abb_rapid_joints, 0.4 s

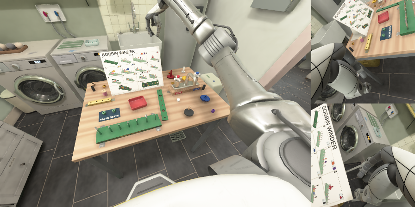R joints 86 41 -39 60 70 -82 -12, 845 -236 327, 13 -16 -98, 77 64 0, 24, tips 15 31 134, 26 71 135, 7 71 135, -11 43 71. L joints 20 101 -10 103 127 -68 -42, 518 510 201, 0 -1 -100, -58 82 -1, 5, tips 16 -36 134, 17 -66 135, 7 -47 80, -11 -44 71. Torso joints 636. Base. Head -17 48. Camera 130 -17 513, 64 -21 -74, -30 -95 1
T_ROB_R: MoveAbsJ [86.0,41.5,-39.0,60.4,69.8,-82.4,-12.2], vmax, fine, tool0;
T_ROB_R: g_MoveTo 23.9;
T_ROB_R: Set_thumb [15.3,30.7,134.0];
T_ROB_R: Set_index [25.6,70.9,135.2];
T_ROB_R: Set_middle [6.6,70.7,135.3];
T_ROB_R: Set_ring [-10.7,43.4,71.1];
T_ROB_L: MoveAbsJ [20.4,101.2,-9.9,102.7,127.4,-67.8,-41.7], vmax, fine, tool0;
T_ROB_L: g_MoveTo 4.5;
T_ROB_L: Set_thumb [16.1,-35.8,134.4];
T_ROB_L: Set_index [16.8,-66.1,135.4];
T_ROB_L: Set_middle [7.1,-46.8,80.0];
T_ROB_L: Set_ring [-10.6,-43.7,70.8];
Set_torso [636.1];
Set_base [0.0,0.0,0.0];
Set_head [-17.5,47.8];

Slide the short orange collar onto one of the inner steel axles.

T_ROB_R: MoveAbsJ [86.2,41.3,-39.2,60.7,69.6,-82.6,-11.7], vmax, fine, tool0;
T_ROB_R: g_MoveTo 24.0;
T_ROB_R: Set_thumb [15.1,30.7,134.0];
T_ROB_R: Set_index [25.6,70.2,135.2];
T_ROB_R: Set_middle [6.6,70.0,135.0];
T_ROB_R: Set_ring [-10.7,43.4,71.3];
T_ROB_L: MoveAbsJ [19.8,101.4,-9.7,102.1,127.9,-67.8,-42.5], vmax, fine, tool0;
T_ROB_L: g_MoveTo 4.7;
T_ROB_L: Set_thumb [16.2,-35.5,134.5];
T_ROB_L: Set_index [17.3,-66.3,135.5];
T_ROB_L: Set_middle [7.1,-46.8,80.1];
T_ROB_L: Set_ring [-10.6,-43.9,70.6];
Set_base [25.2,-99.7,0.0];
